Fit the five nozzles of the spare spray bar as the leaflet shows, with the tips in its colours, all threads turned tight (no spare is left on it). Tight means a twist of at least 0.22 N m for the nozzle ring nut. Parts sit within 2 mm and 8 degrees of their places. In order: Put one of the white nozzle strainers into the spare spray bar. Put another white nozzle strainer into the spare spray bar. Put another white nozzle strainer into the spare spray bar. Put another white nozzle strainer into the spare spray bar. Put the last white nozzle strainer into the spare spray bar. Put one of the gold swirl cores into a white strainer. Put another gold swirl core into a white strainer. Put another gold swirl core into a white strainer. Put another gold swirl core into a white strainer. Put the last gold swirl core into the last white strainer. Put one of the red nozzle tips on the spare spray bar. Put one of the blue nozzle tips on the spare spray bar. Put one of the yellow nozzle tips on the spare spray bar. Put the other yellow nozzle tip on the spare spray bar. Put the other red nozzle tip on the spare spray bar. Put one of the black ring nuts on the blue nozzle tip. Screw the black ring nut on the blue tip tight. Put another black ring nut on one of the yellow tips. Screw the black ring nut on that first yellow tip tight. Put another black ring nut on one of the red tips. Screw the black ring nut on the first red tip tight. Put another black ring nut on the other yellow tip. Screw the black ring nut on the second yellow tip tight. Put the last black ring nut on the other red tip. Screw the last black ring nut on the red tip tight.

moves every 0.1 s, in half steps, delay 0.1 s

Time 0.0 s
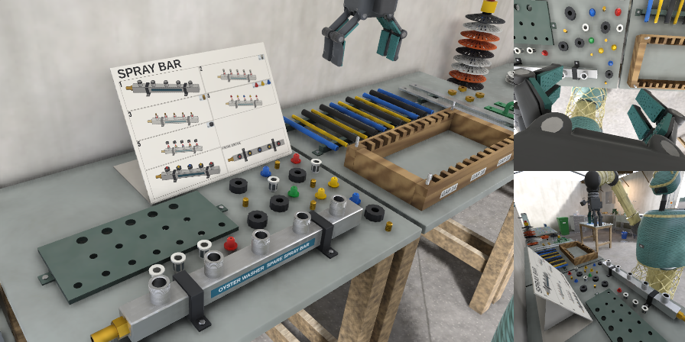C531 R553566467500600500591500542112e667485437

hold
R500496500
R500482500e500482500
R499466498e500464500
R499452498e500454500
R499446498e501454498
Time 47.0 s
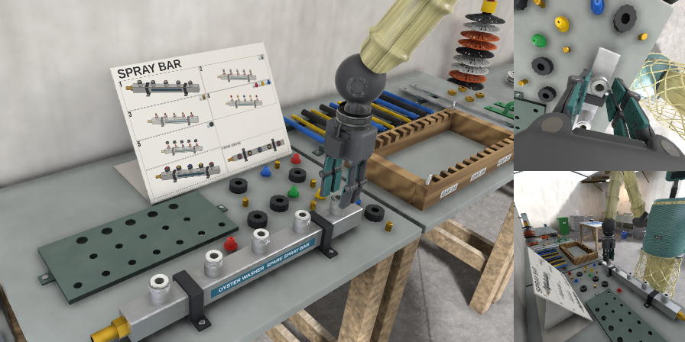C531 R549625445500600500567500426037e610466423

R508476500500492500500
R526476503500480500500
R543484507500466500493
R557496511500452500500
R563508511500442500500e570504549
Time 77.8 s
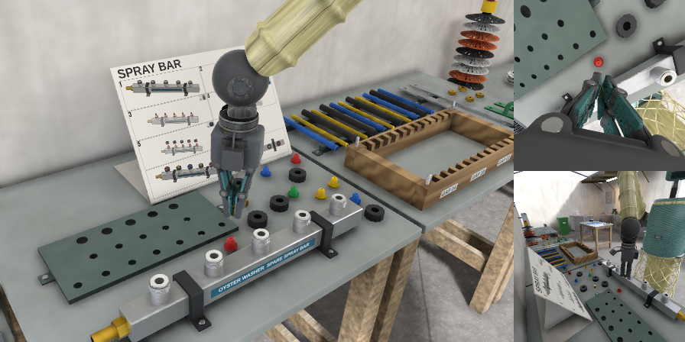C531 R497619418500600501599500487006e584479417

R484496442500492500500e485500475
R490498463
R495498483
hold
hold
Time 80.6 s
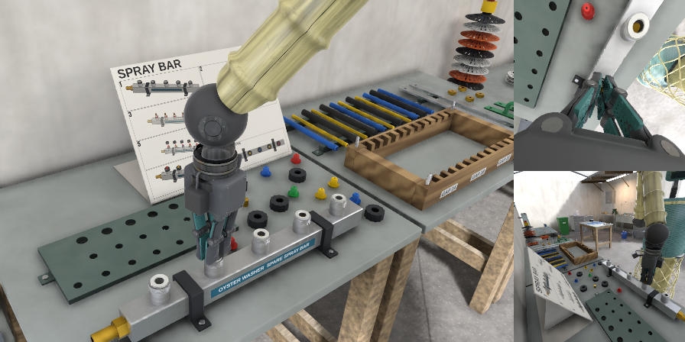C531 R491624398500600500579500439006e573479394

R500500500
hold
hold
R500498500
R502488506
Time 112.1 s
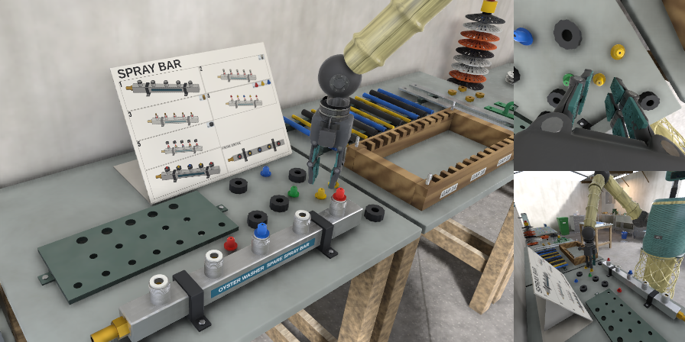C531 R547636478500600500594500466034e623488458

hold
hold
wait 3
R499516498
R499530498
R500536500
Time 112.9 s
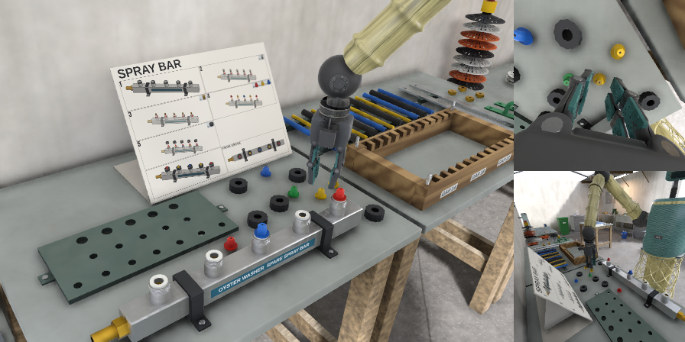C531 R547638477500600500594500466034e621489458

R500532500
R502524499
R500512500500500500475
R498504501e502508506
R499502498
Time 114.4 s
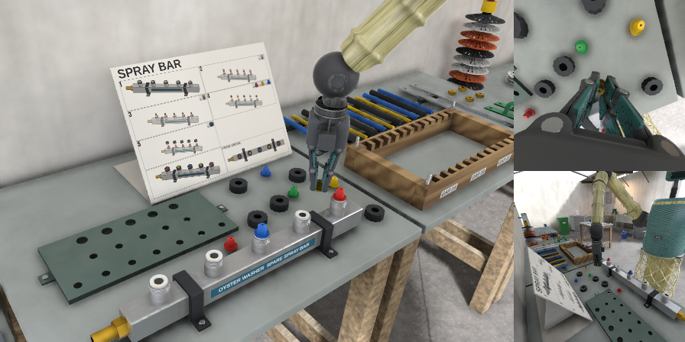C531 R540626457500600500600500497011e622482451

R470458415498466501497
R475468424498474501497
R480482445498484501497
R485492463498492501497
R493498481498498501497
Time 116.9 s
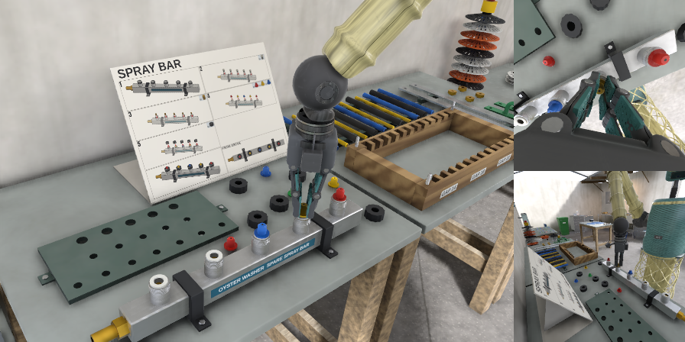C531 R530622429500600500598500481011e608473433

R500504500500542500500
R500502500500524500500
R500502500500508500500
R500502500
hold
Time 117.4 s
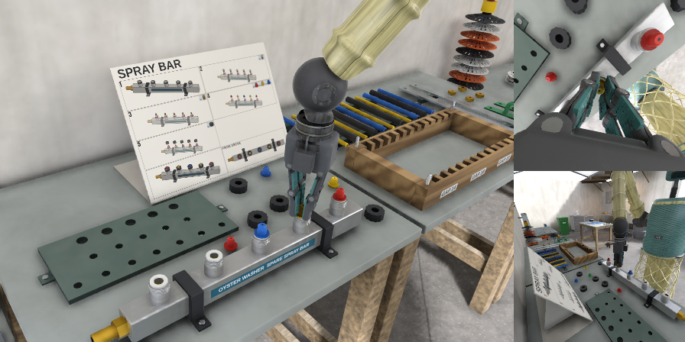C531 R529623429500600500592500461011e605472428

R500502500500500500515
hold
R500500500
hold
hold
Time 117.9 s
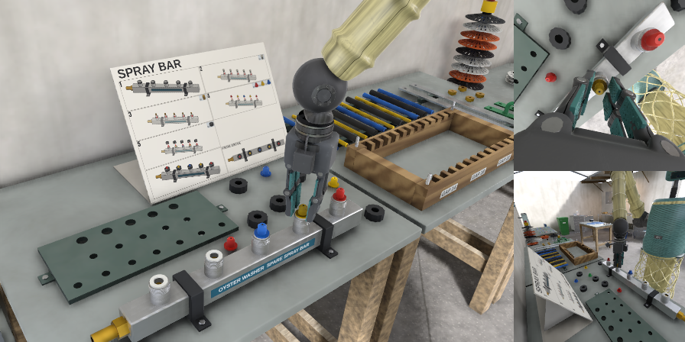C531 R529623429500600500592500461026e605472428

R499486498
R500472500
R505470511e529492508
R511476526e533496520
R523490552e536504531
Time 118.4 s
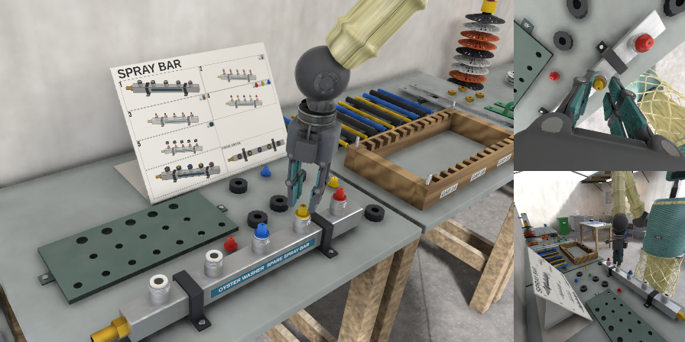C531 R531617432500600500592500461026e611470430

R531502574500498500508e539510543
R536514585e539518549
R540518591500498500500e537522552
R540522591499496498500e535526550
R538524591e532528549
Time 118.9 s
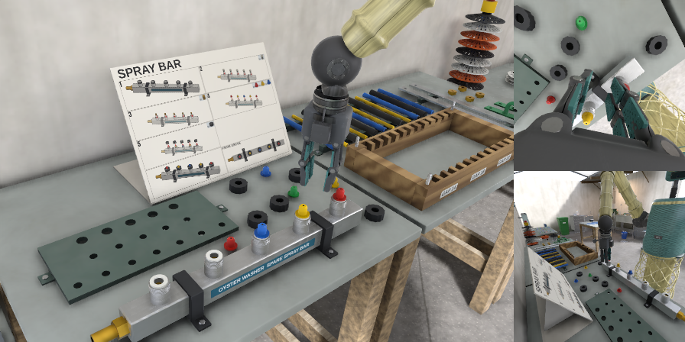C531 R540621455500600499593500463034e621475443

R538528591502498499500e532530549
R538530589502498501500e532530547
R537532587502496499500e529532546
R537534587e527536544
R533534580e524534541
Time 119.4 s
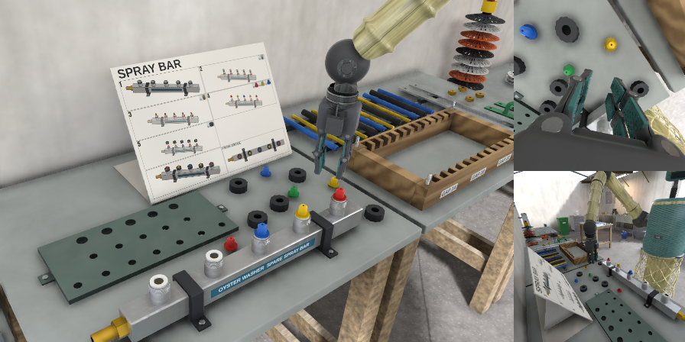C531 R551629479500600499594500466034e631485457

R529532567
R521526546502498499500
R511520526
R505510509
R501502502
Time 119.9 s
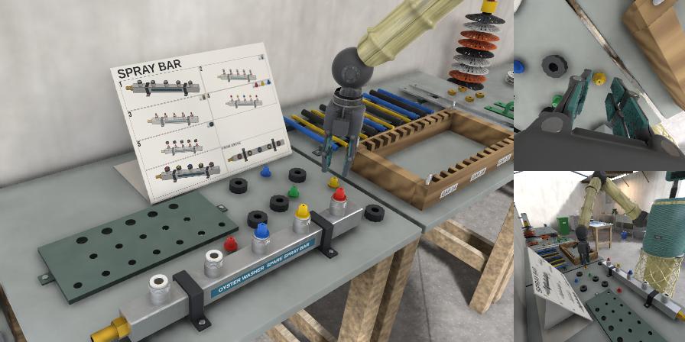C531 R556636491500600500594499466034e633491463

hold
hold
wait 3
R498498499
hold
hold
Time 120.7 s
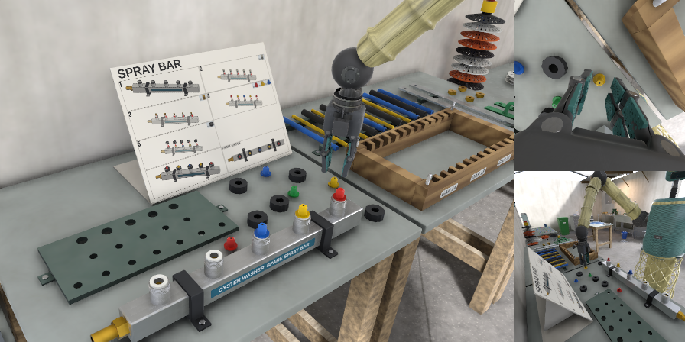C531 R556636491500600500594500466034e633490463

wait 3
R499500498
hold
hold
R501514498
R501530498
R499536498
R500532500e491518513
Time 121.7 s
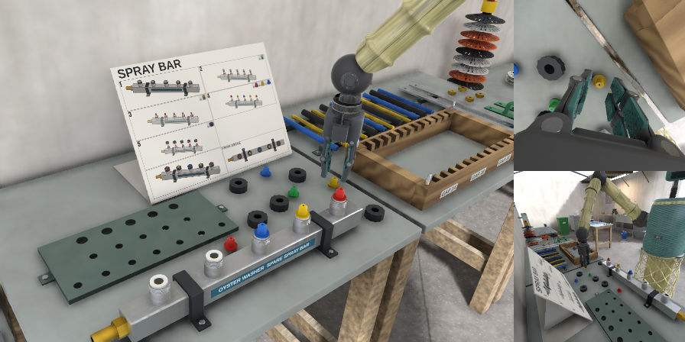C531 R556641491501600500594499466034e629493464

R500522500e497514511
R501514498e497508505
R499506498e498502501
hold
R500498500500500500474
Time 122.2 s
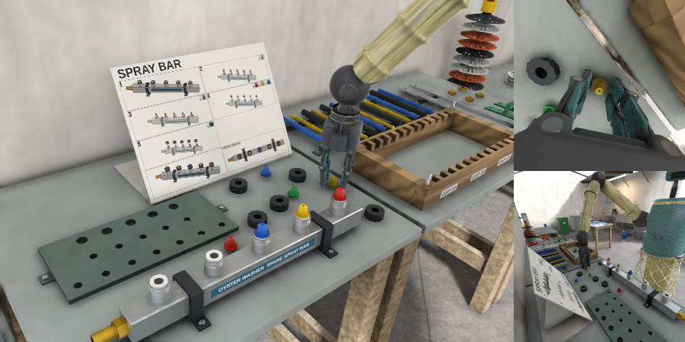C531 R556645491500600500594500466034e629495465

hold
hold
hold
R499496498
R496486495500500500497
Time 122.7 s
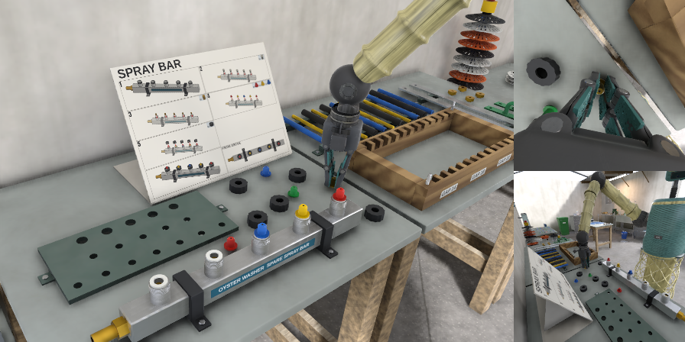C531 R556644491500600500594500466011e629495465

R490472488500498500497
R474462466500492500497
R457460443500488500497
R445460430500484500497e475474472
R440458421500480500497e475478472
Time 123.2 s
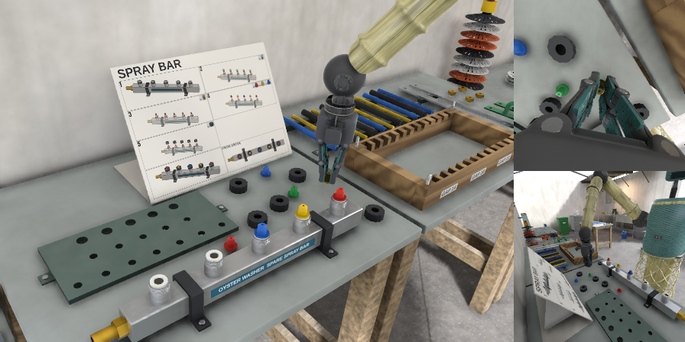C531 R547635480500600500597500474011e626489459

R438460420500476500497e471480471
R437464418498476501497e467484470
R435466416498474501497e465488472
R435468416500474500497e464490475
R435470416500474500497e462494475
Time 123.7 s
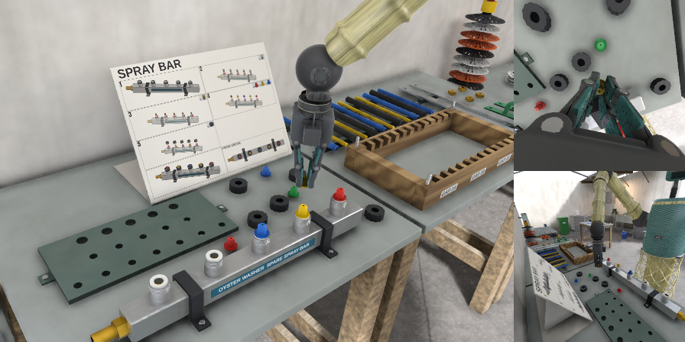C531 R530625458500600501600500497011e616484451

R435472416498472501497
R434476415498472501497
R434476415498474501497e457500473
R434478413499474502497e455504473
R434482415501474502497e451506472
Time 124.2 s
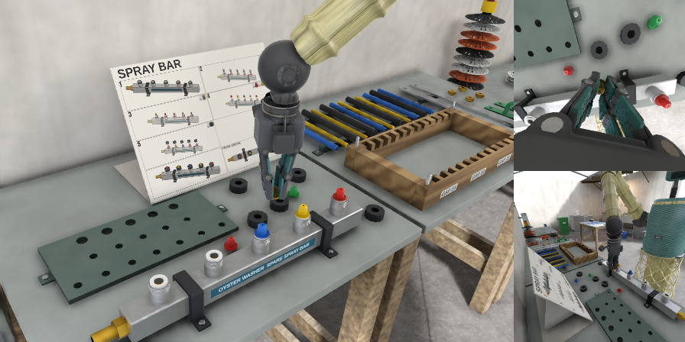C531 R512619434500600500597500523011e604483443

R433488415500476500497e446510470
R433492415498478501497e443514468
R439500422498482501497e446514470
R447504430499486502497e450514470
R463508448500492500497e462514477
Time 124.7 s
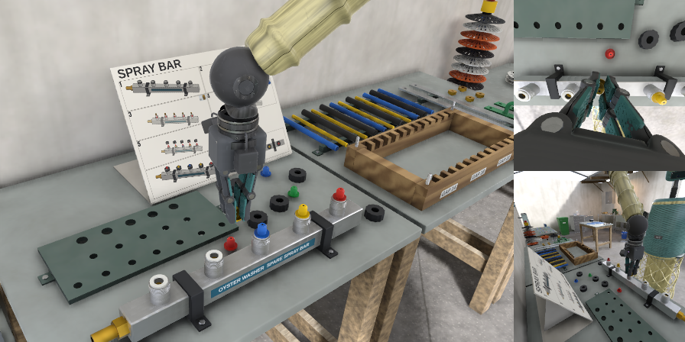C531 R495617413500600500591500541011e588487434

R476506467500496500497
R488502487499498502497
R497502497499500502497
R502500499500500500497
R500500500500500500497
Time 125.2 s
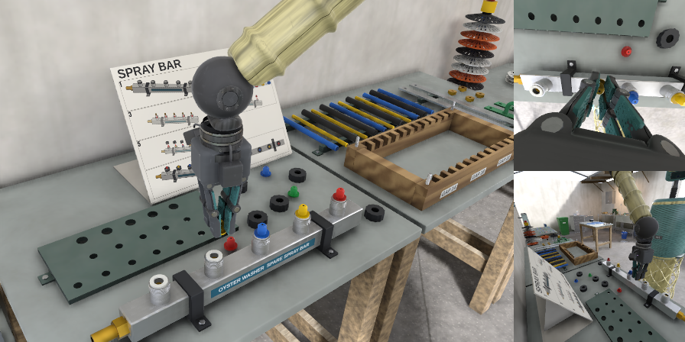C531 R492618408500600500590500543011e585488431

R500500500500500500497
R501500502500500500497
R500500500500500500497
R500500500500500500497
R501500498500500500497
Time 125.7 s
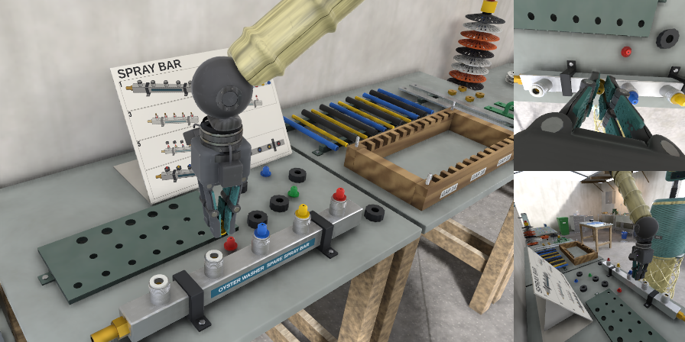C531 R492618408500600500590500543011e585488432

R501500498500500500497
R498500484500500500497
R495500466500500500497
R494502456500500500497
R494504458500500500497
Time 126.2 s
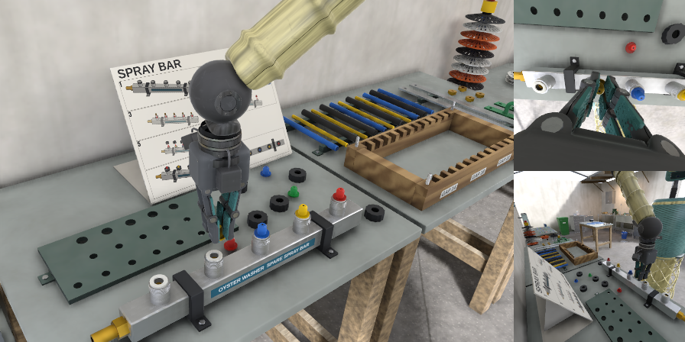C531 R491619402500600500590500543011e583487428

R496508472500500500497
R500510484500502500497
R500510492500520500497e490498486
R499510496500542500497e489492476
R500508500500554500497e490486465
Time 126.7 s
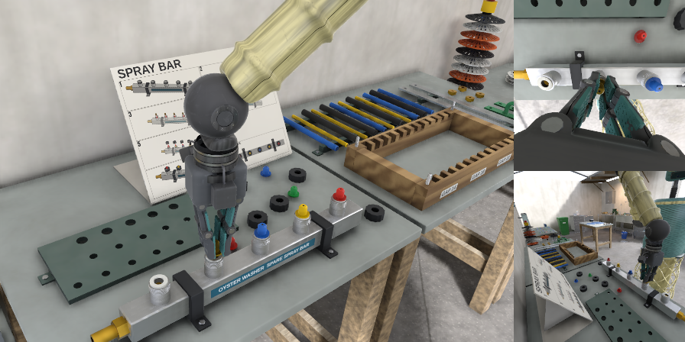C531 R491622398500600500597500523011e579486423

R500506500500556500497e491484461
R500506500500550500497
R500506500500542500497
R500504500500526500497
R500500500500510500497
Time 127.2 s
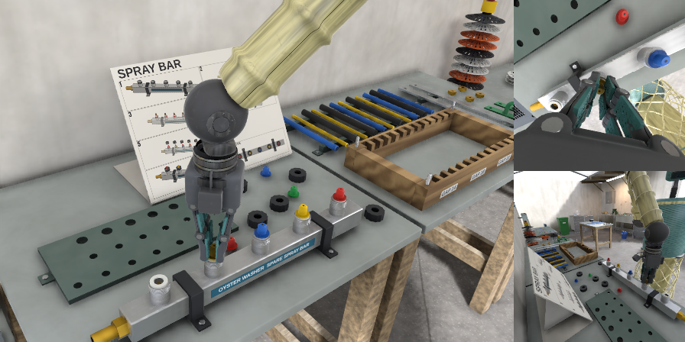C531 R491623398500600500599500487011e577483414

R502500499500500500497
R500500500500498500497
R500500500500500500515
hold
hold
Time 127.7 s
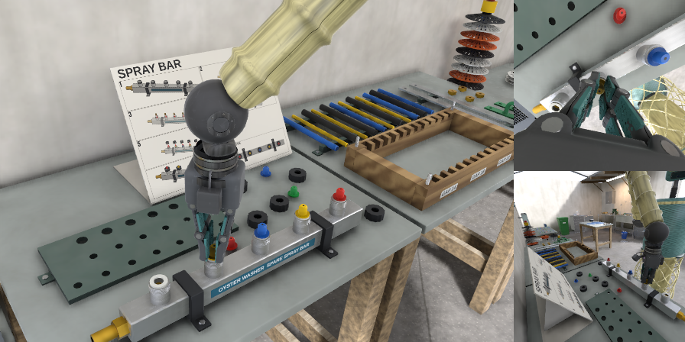C531 R491623398500600500599500486026e577483414

hold
R499498498
R499486498
R500470500e516488504
R502464508500494500500e522488512
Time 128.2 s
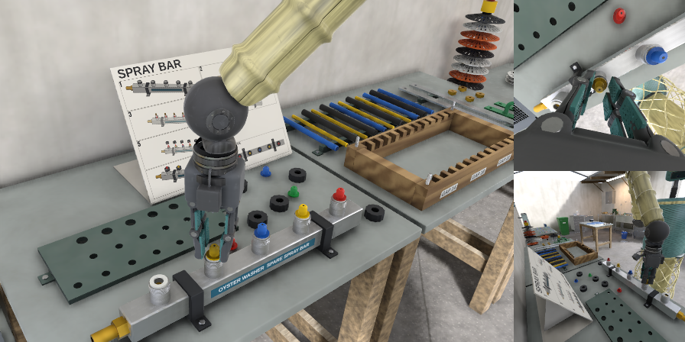C531 R491620398500600500599500486026e579482414

R504466515500488500500e524490518
R505482532500482500500e522500533
R507500548500474500508e518512549
R512522565500460500500e517528568
R515538577500448500500e517542582
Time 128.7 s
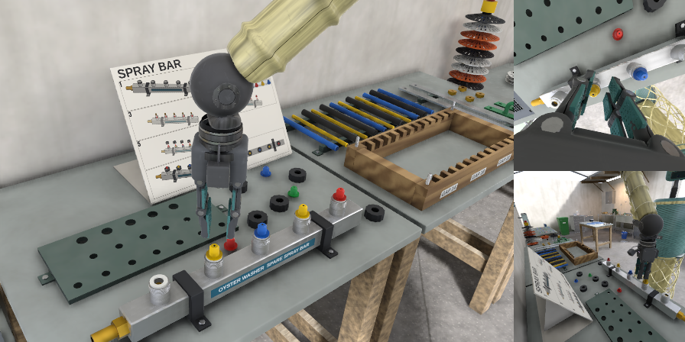C531 R493617408500600500600500509035e584483425

R516552579500442500500e516554587
R513556575500442500500e512556580
R512556565500450500500e508552566
R510552551500462500500e506544550
R507540533502478501500e500532531
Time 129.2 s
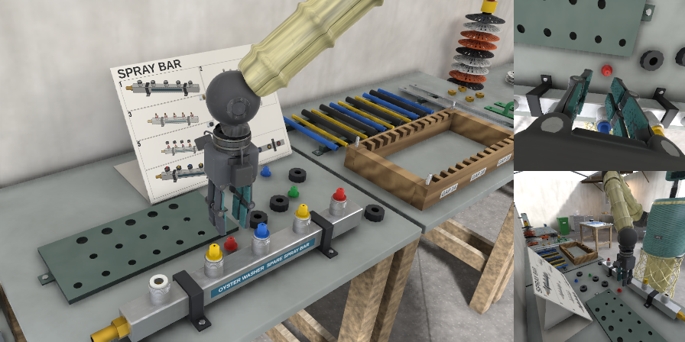C531 R496632427500600499584500554034e587498445

R503526518502490501500e497518513
R502514506
hold
hold
hold
hold
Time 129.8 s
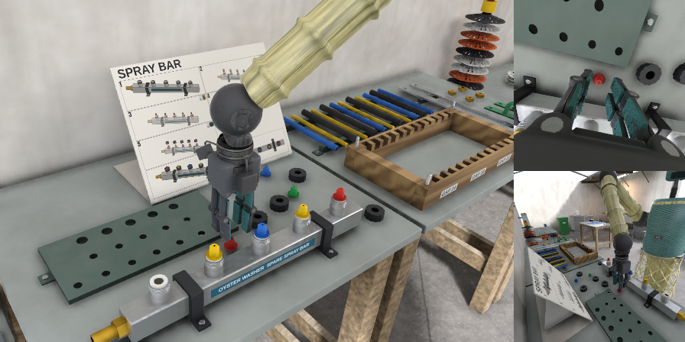C531 R497636430500600500582500558034e587500447

hold
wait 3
R500514500
R499530498
R499536498
R500532500
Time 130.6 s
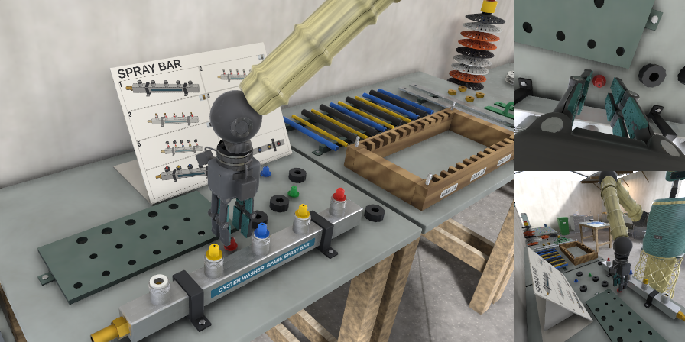C531 R497641430500600500582500557034e585503446

R500524500
R500514500
R500506500
hold
R499500498500500500474
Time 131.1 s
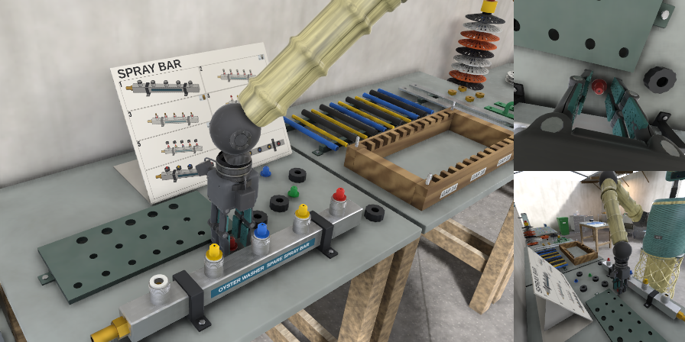C531 R497644430500600500582500557034e583505446

hold
hold
hold
R502496499
R499484498e509494504
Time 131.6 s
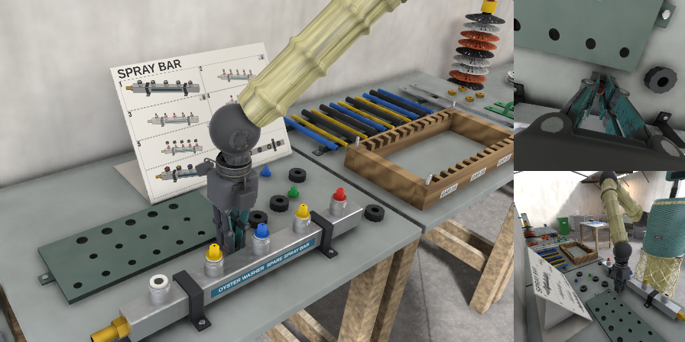C531 R497644430500600500582500557011e583504446

R496468493500502500497e512486499
R487448477500508500497e506474484
R475434457500516500497e499464465
R467430441500522500497e491460453
R463432436499526498497e485462446
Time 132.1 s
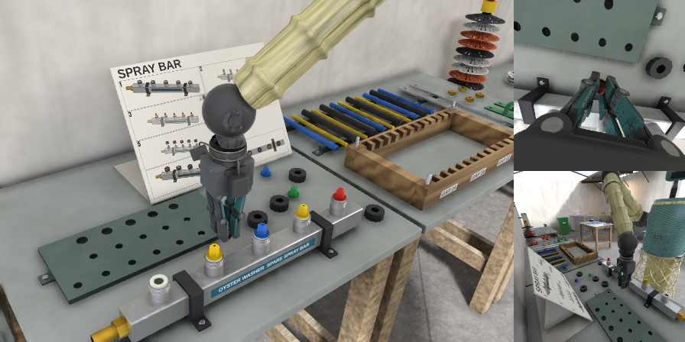C531 R492630421500600500588500548011e584497440

R460436432499528498497e481464441
R460442430500528500497e479470439
R458450425500526500497e474476437
R457464423500524500497e470484438
R460484430500520500497e466496445
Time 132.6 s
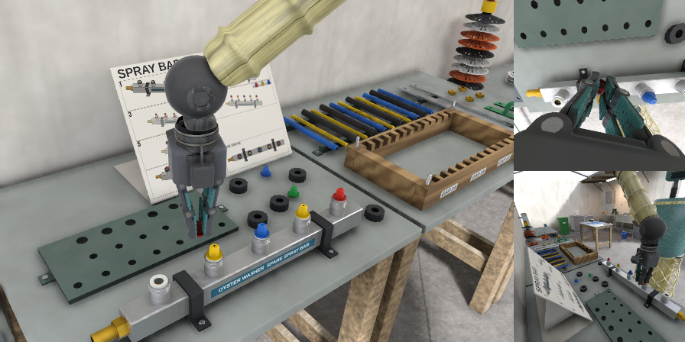C531 R481616402500600500597500525011e577489423

R467502443500514500497e467504455
R478514460500508500497e473508472
R487516477498504501497e481510485
R493510490498502501497e492506494
R497504497501500502497e498502501
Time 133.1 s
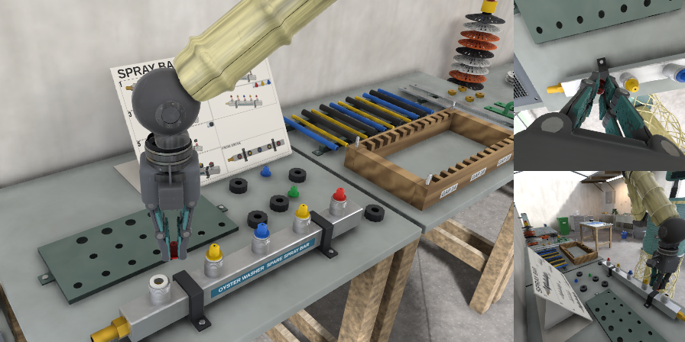C531 R475618392501600500598499517011e570491415

R500500500501500502497e501500502
R502500499500500500497
R502500499500500500497
R500500500500500500497
R500498500500500500497
R500498500500500500497
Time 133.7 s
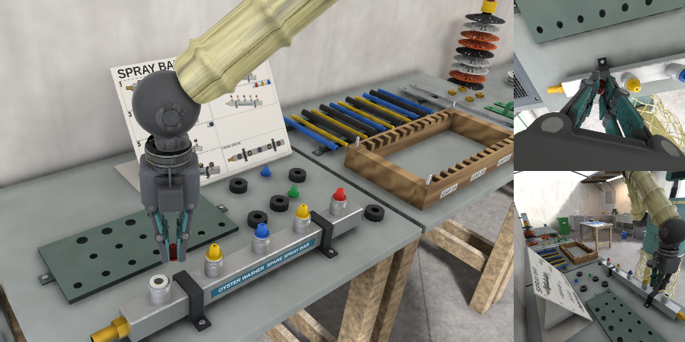C531 R475618392500600500598500517011e570491415

R500500500500500500497
R499500498500500500497
R493500483500500500497
R486500466500500500497
R482504459500500500497
R483506463500500500497
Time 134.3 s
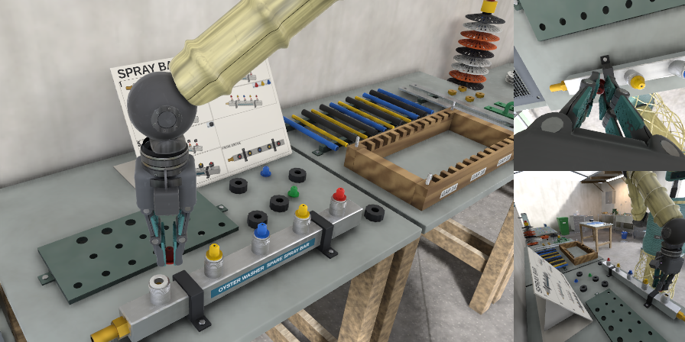C531 R473618387500600500598500517011e568492411

R489508474500500500497
R496510485500502500497
R498510492500520500497e493502490
R499512496500542500497e494496477
R500510500500554500497e495490466
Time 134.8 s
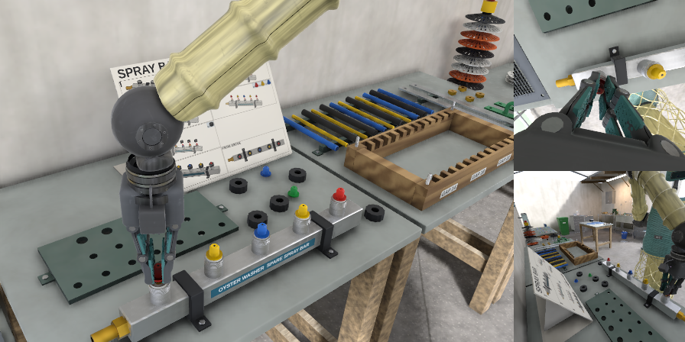C531 R471621382500600500600500507011e564492406

R500506500500554500497e496488464
R500504500501550502497
R500506500500544500497
R500504500500526500497
R500500500500508500497
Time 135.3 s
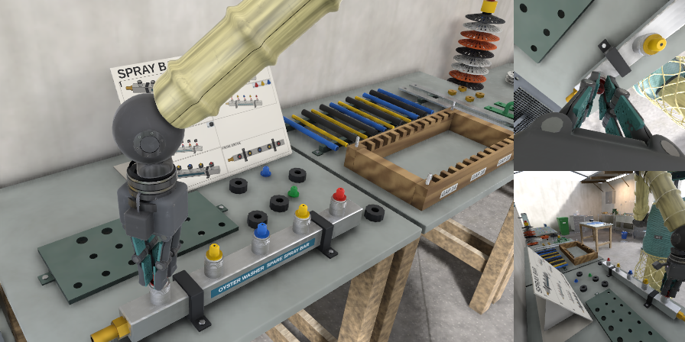C531 R471623382500600500593500462011e563490398

R500500500500500500497
R500500500500500500497
R500500500500500500514
hold
hold
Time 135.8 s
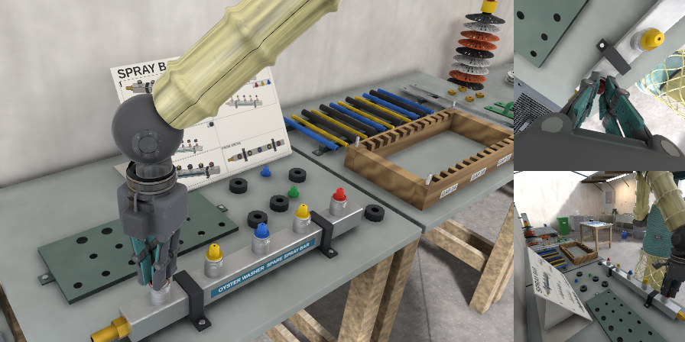C531 R471623382500600500592500461021e563490397

hold
R500498500
R500484500
R501468502e514486506
R508464512500490500500e522484521
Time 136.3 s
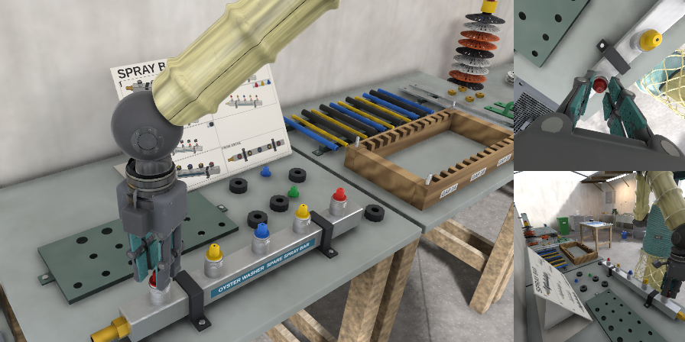C531 R471620383500600500592500461025e565488398

R518470526500474500510e527486538
R529480552500450500500e536494569
R542492575500430500517e544504598
R550506590500412500500e550516619
R551512592500402500507e552528625
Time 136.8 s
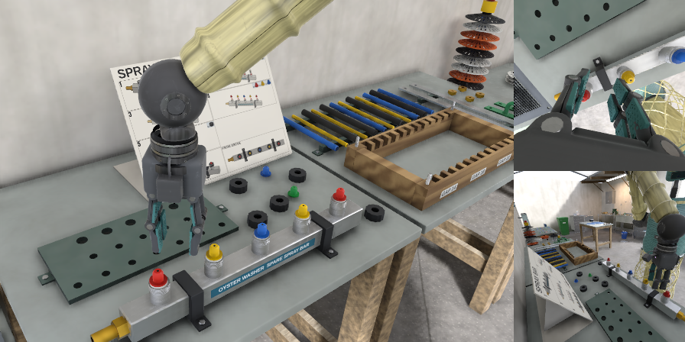C531 R481616401499600500597501523046e576488419

R550518588499396498500e554538624
R549522584499394498508e555546615
R547524585500394500500e557552608
R546526581500394500500e558556602
R546528581500396500500e558556594
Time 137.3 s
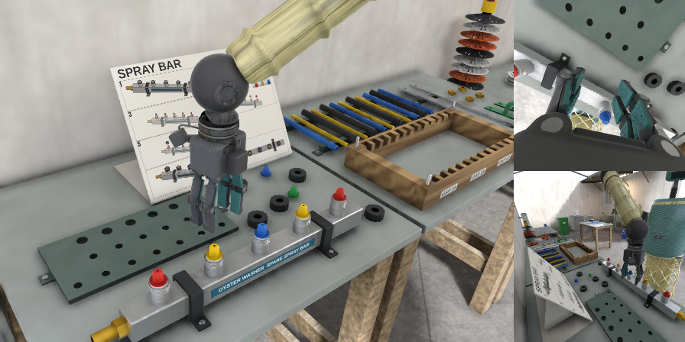C531 R493621422500600500543500590058e591501450

R545530579500398500500e559556585
R546534581500402500500e560558579
R546536581500406500500e559560571
R544540577500414500500e557556561
R540542568502426499500e547550549
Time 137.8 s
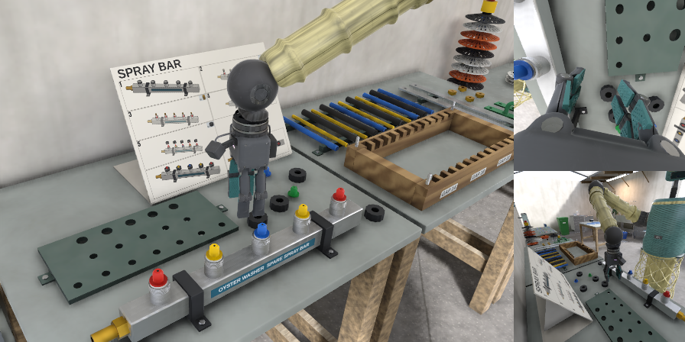C531 R505631444500600499456501590058e608517471

R528536548502450499500
R516530529500476500500
R505518511500492500500
R501506502
hold
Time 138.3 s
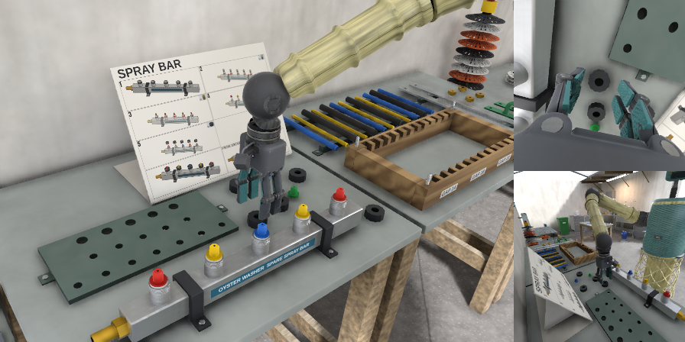C531 R510638451500600499435500576058e612522476

hold
hold
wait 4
R500502500
R499514498
R499528498
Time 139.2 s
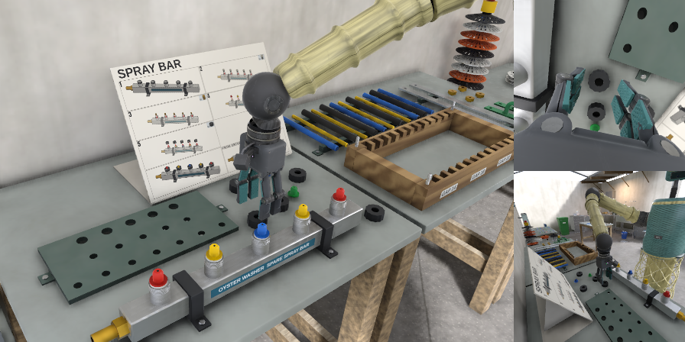C531 R510639451500600500435500576058e612523476

R499536498
R502534499e491520505
R502524499e495516505
R500514500500500500470e497510503
hold
